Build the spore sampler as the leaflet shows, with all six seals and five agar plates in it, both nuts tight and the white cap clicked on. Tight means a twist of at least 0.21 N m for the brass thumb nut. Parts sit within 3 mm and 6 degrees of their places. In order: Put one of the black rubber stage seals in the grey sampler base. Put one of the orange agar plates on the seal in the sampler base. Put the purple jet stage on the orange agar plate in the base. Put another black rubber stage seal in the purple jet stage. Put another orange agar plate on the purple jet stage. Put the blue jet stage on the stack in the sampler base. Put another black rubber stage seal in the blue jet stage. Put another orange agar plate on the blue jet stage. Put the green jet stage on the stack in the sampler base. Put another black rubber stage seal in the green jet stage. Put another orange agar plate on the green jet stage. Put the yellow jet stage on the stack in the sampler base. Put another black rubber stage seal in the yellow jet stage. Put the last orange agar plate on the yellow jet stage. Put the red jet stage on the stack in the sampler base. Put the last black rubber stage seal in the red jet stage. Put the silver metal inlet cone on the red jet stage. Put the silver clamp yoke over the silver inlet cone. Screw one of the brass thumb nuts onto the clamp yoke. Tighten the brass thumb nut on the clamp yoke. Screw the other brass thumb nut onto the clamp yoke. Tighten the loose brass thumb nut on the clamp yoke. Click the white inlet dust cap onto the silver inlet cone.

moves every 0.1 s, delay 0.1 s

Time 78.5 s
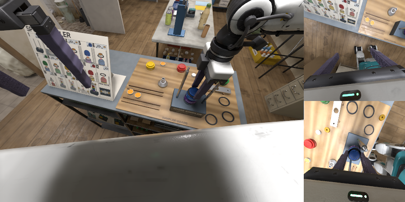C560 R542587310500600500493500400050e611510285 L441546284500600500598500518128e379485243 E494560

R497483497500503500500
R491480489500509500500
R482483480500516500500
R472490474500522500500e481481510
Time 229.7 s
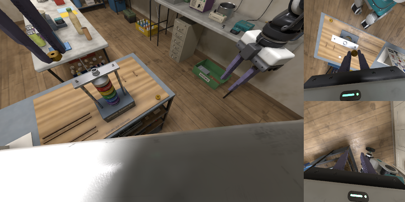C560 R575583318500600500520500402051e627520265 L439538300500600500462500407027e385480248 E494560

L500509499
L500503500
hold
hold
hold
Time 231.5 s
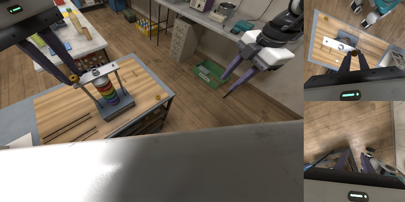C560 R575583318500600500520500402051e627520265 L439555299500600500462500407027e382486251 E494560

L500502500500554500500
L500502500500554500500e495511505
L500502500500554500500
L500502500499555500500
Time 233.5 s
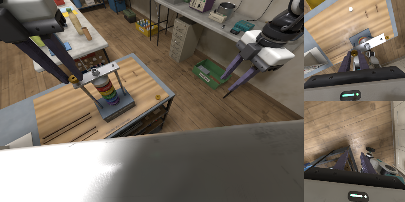C560 R575583318500600500520500402051e627520265 L439556299501600499598500522027e376506262 E494560

L499502501500555500500e501507504
L500502501500551501510
L500502501500531500508
L500502501500511500500
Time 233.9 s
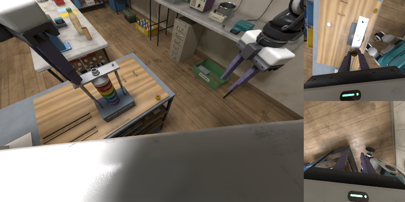C560 R575582318500600500520500402051e627520265 L439556299500600500583500444027e376509263 E494560

hold
hold
hold
L500499500500495500500
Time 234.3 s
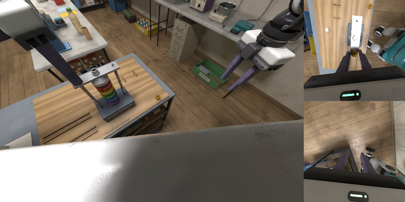C560 R575582318500600500520500402051e627520265 L439556299500600500577500436035e376510264 E494560

L500499500500475500500
L500500500500454500500e499492495
L500501500500444500500
L500500500500442500500
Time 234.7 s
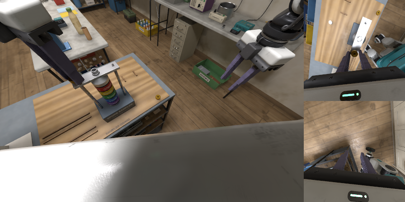C560 R575582318500600500520500402051e627520265 L439556299500600500595500468035e376508263 E494560

L500500500500442500500e499492495
L499501500500442500500
L500501500500442500500
L500501500500442500500e501490494
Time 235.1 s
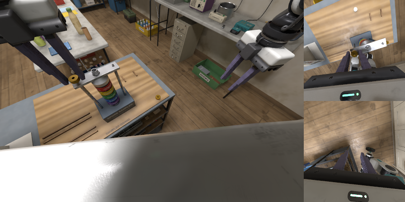C560 R575583318500600500520500402051e627520265 L439557299500600500584500554035e376505261 E494560

L500500500500443500500
L500499500501443500500
L500500500501442500500e501491495
L500501500500442500500
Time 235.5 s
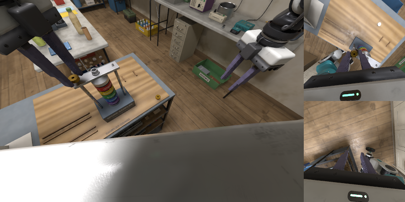C560 R575582318500600500520500402051e627520265 L439556299500600500523500597035e376501259 E494560

L500501500500443500500
L501500500500443500500e502490495
L500500499500442500500
L500500500501442500500e502489493
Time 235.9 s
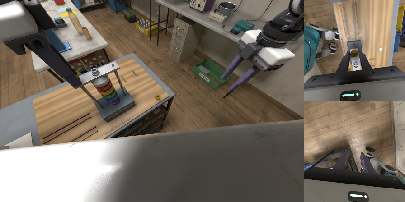C560 R575582318500600500520500402051e627520265 L439557299500600500439500579035e377497257 E494560

L500501500500442500500
L500501500500442500500
L500501500500443500500e504488494
L500500500500443500500
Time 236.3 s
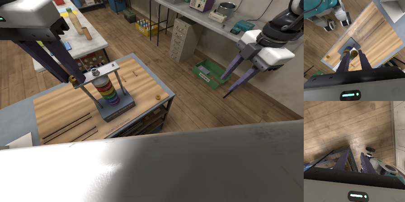C560 R575583318500600500520500402051e627520265 L439557299500600500400500502035e379493255 E494560

L500500500500442500500
L500500500500442500500e506488493
L500500500500443501500
L500500500500443501500
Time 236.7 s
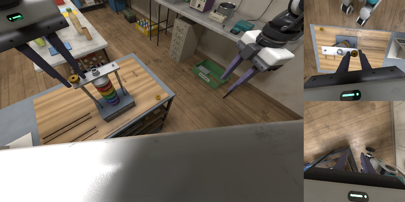C560 R575583318500600500520500402051e627520265 L439557299500600499445500417035e381488251 E494560

L500501500500442500500
L500501500500446500489e508486492
L500500500500467500500
L500499500500489500500
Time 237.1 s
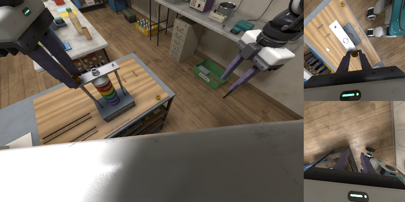C560 R575582318500600500520500402051e627520265 L439557299500600500527499404035e384482248 E494560

L500500500
hold
hold
hold
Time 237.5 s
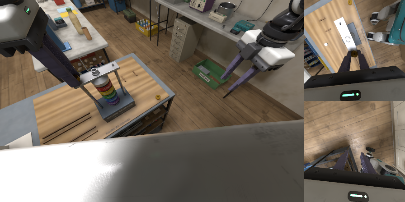C560 R575582318500600500520500402051e627520265 L439557299500600499537499407027e384481248 E494560

L500500501500500500495
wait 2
L500500500501525500500
L500500501501550500500
L500500501500557500500
L500500501500557500500e493512507
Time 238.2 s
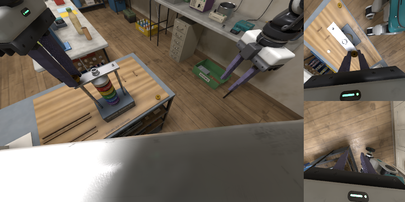C560 R575582318500600500520500402051e627520265 L439557299500600500500500400027e383484250 E494560

L500500501500558500500
L500500501500558500500
L500500501500557500500e495511505
L500500501500558500500
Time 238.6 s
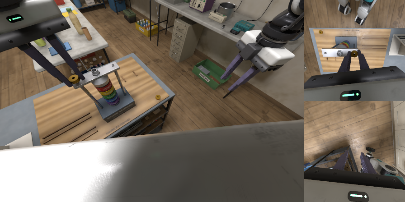C560 R575583318500600500520500402051e627520265 L439558299500600500422499437027e380490253 E494560

L500500501500558500500e496510504
L500500501500558500500
L500500501500558500500
L499500501500557500500e496509504
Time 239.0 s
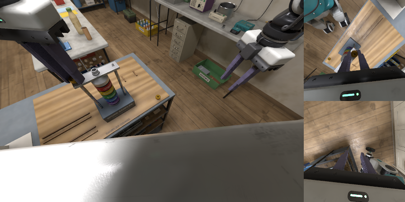C560 R575582318500600500520500402051e627520265 L439557299499600500402499521027e378494255 E494560

L500500501500557500500
L500500501500558500500
L500500501500558500500e498509504
L500500501500558500500
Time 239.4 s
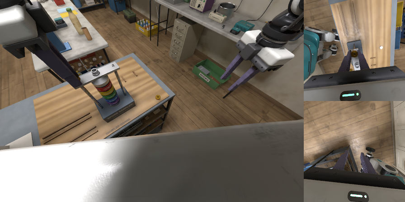C560 R575583318500600500520500402051e627520265 L439558299500600501454499589027e377500258 E494560

L499500501499558500500
L499500501499557500500e499508504
L500500501500557500500
L500501501500558500500
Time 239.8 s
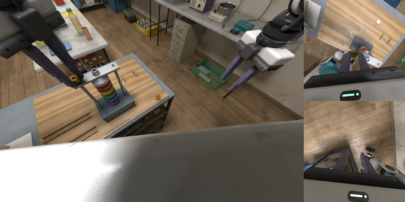C560 R575583318500600500520500402051e627520265 L439558299500600500540500592027e376503259 E494560

L500501501500558500500e500506504
L499501501500558500500
L499501501500558500500
L499501501500558500500e500508504
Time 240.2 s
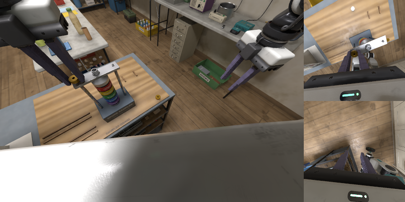C560 R575583318500600500520500402051e627520265 L439558299500600500596500527027e376507261 E494560

L500501501500558500500
L500501501500553500510
L499501501500533500508
hold
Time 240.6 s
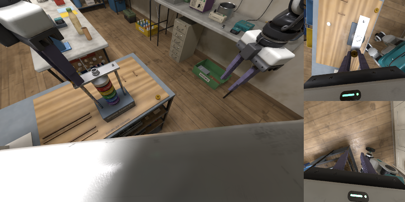C560 R575582318500600500520500402051e627520265 L439558299500600500583500444027e376511264 E494560

hold
L500500500500496500500
L501499499500475500500e499493496
L501500499500453500500
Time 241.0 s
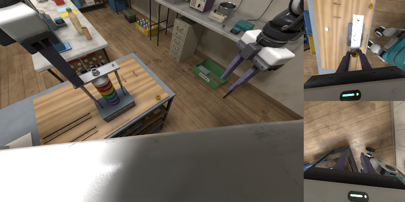C560 R575582318500600500520500402051e627520265 L439558299500600500578500438035e376511264 E494560

L500500500500444500500
L500500501500443500500e500491495
L500500500500442500500
L500499500500442500500
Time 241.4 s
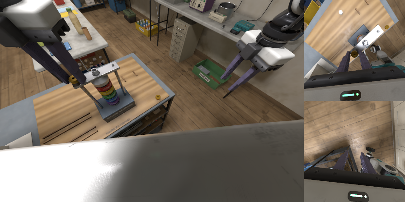C560 R575583318500600500520500402051e627520265 L439558299500600500599500512035e376507262 E494560

L500500500500443500500e500491495
L500500500500443500500
L500500500501442500500
L500500500500442500500e501491495
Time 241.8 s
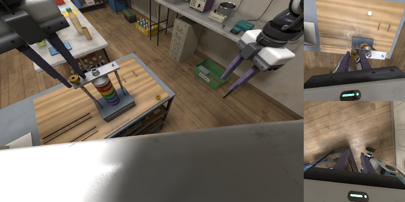C560 R575582318500600500520500402051e627520265 L439558299500600500553500585035e376504260 E494560

L500500500500442500500
L500499500500442500500
L500500500501443500500e501490494
L500500500501443500500
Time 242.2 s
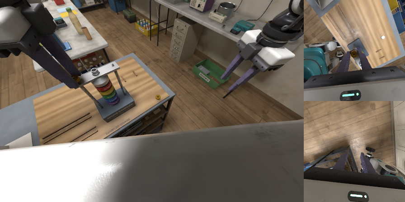C560 R575582318500600500520500402051e627520265 L439558299500600500467500595035e377500258 E494560

L500500499500442500500
L500500500500442500500e503489495
L500499500500442500500
L501499500500442500500
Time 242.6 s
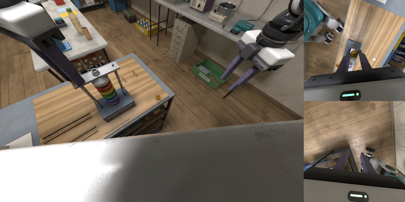C560 R575583318500600500520500402051e627520265 L439558299499600500406500534035e378495256 E494560

L500500500500443500500e504489494
L500500500500443500500
L500500499500442500500
L500500500500442500500e506487493
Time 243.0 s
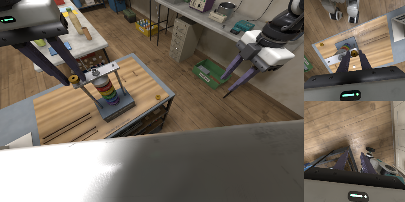C560 R575583318500600500520500402051e627520265 L439557299500600500414500449035e379491253 E494560

L500500500500443501500
L500499500500443501500
L500500500500442500500
L500500500500446500489e507486492
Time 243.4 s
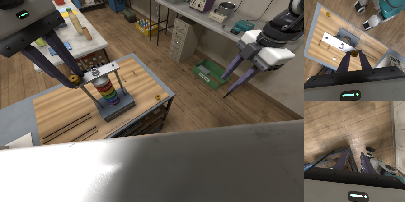C560 R575582318500600500520500402051e627520265 L439557299500600500485499401035e382485250 E494560

L500500500500467500500
hold
L500500500500499500500
hold
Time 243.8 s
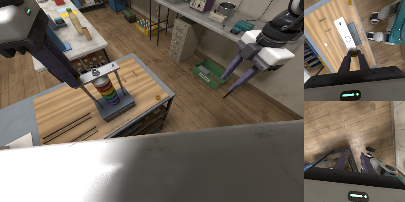C560 R575583318500600500520500402051e627520265 L439558299500600500536500407027e384482248 E494560

hold
L500500500500525500495
L500500500500549500500
L500500501500557500500
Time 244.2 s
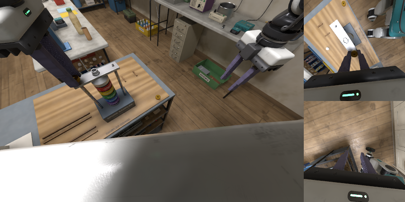C560 R575583318500600500520500402051e627520265 L439558299500600500511500401027e383483249 E494560

L500500501500558500500e494512506
L500500501500558500500
L500500501500557500500
L500500500500557500500e494511505
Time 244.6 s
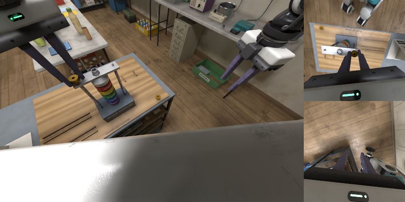C560 R575582318500600500520500402051e627520265 L439557299499600500430499429027e380488252 E494560

L500500500500558500500
L500500501500558500500e496510505
L500500501500558500500
L500500501500558500500
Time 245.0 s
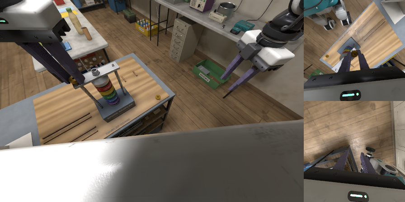C560 R575583318500600500520500402051e627520265 L439558299499600500400499498027e378494255 E494560

L499500501499557500500e497509504
L500500501499557500500
L500500501500558500500
L500500501500558499500e497509503
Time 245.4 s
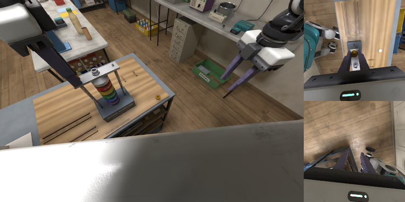C560 R575583318500600500520500402051e627520265 L439558299499600500444500583027e377498257 E494560

L499500501500558500500
L499500501500558500500
L499500501500557500500e499508504
L500500501500557500500
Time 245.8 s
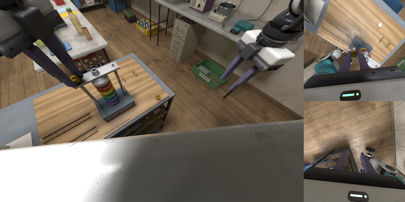C560 R575582318500600500520500402051e627520265 L439558299500600500530500595027e376503259 E494560

L500500501500558500500
L499500501500558500500e500507504
L499500501500558500500
L499500501500558500500
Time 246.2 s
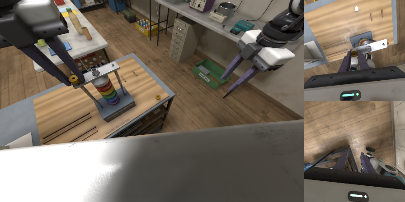C560 R575583318500600500520500402051e627520265 L439558299500600500593500537027e376506261 E494560

L500500501500557500500e500506504
L500500501500557500500
L500500501500554500510
L499500501500533500508
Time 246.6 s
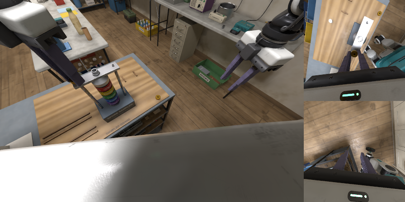C560 R575583318500600500520500402051e627521265 L439558299500600500592500462027e376510263 E494560

L499500501500511500500
hold
L501501500500496500500
L501500499500475500500e500493496
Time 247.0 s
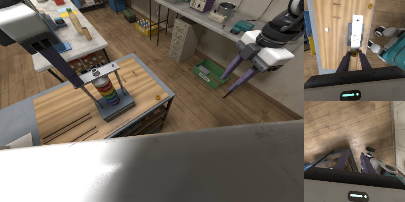C560 R575583318500600500520500402051e627520265 L439558299500600500578500437035e376512264 E494560

L500500499500453500500
L500500500500444500500
L500500500500443500500e500491496
L500500500500442500500
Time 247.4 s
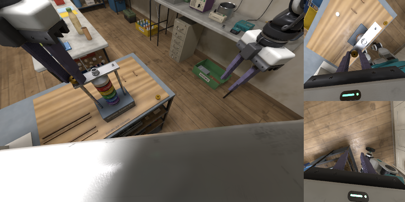C560 R575582318500600500520500402051e627520265 L439558299500600500600500501035e376509262 E494560

L500499500500442500500
L500500500500443500500e501491495
L500500500500443500500
L500499500501442500500
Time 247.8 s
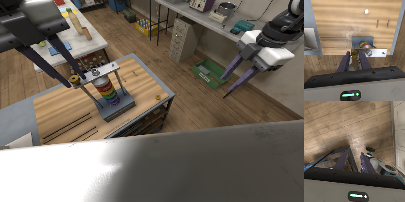C560 R575583318500600500520500402051e627520265 L439558299500600500571500571035e376505260 E494560

L500499500500442500500e501490495
L500500500500442500500
L500500500500442500500
L500500500500443500500e501491494
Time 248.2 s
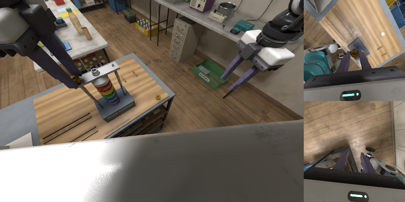C560 R575583318500600500520500402051e627520265 L439558299500600500478500598035e377501258 E494560

L500500500501443500500
L500500500501442500500
L501500500500442500500e503489495
L500500500500442500500
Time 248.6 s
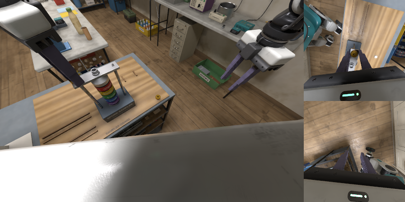C560 R575582318500600500520500402051e627520265 L439558299500600500410500545035e377497256 E494560

L500499500500443500500
L500500499500443500500e504488494
L500500500500442500500
L500500500500442500500
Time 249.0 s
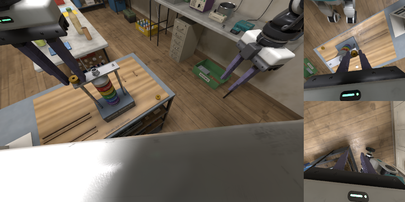C560 R575582318500600500520500402051e627520265 L439558299500600500409500459035e379492254 E494560

L500500500500442500500e505487493
L500499500500443501500
L500499500500443501500
L500500500500442500500
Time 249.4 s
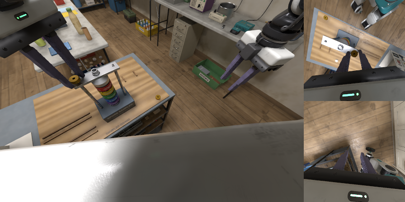C560 R575583318500600500520500402051e627520265 L439558299500600500474500403035e381487251 E494560

L500500500500446500489e507487492
L500500500500467500500
L501500500500489500500
L500500500
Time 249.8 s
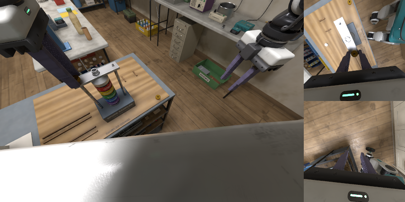C560 R575583318500600500520500402051e627520265 L439557299500600500536500407035e384482249 E494560

hold
hold
L500500500500500500495
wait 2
L499500500500525500500
L499500500500550500500
